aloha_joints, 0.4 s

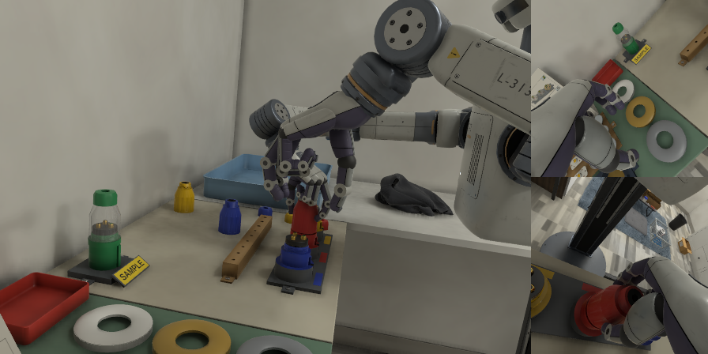R joints 84 19 -84 84 120 -99 -97, 450 -25 889, 1 0 -100, -97 25 0, 49, tips 15 15 124, 24 79 125, 5 79 125, -10 40 63, -21 39 57. L joints 109 95 -82 124 94 -77 15, 417 387 1032, 0 0 -100, -96 26 0, 60, tips 15 -10 124, 24 -84 125, 6 -84 125, -10 -40 66, -22 -39 59. Torso joints 601. Camera 374 938 1171, 17 -96 -21, -98 -20 9
[1.898, 1.663, -1.439, 2.164, 1.641, -1.335, 0.267, 0.62, 0.015, -0.010, 0.124, 0.024, -0.084, 0.125, 0.006, -0.084, 0.125, -0.010, -0.040, 0.066, -0.022, -0.039, 0.059, 1.466, 0.331, -1.468, 1.459, 2.101, -1.731, -1.701, 0.51, 0.015, 0.015, 0.124, 0.024, 0.079, 0.125, 0.005, 0.079, 0.125, -0.010, 0.040, 0.063, -0.021, 0.039, 0.057, 0.601]

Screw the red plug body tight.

[1.897, 1.662, -1.440, 2.165, 1.640, -1.335, 0.268, 0.62, 0.015, -0.009, 0.124, 0.024, -0.084, 0.125, 0.006, -0.084, 0.125, -0.010, -0.040, 0.066, -0.021, -0.039, 0.059, 1.463, 0.388, -1.467, 1.510, 2.109, -1.619, -1.551, 0.36, 0.017, 0.044, 0.117, 0.022, 0.063, 0.122, 0.006, 0.064, 0.121, -0.010, 0.040, 0.059, -0.020, 0.040, 0.054, 0.601]
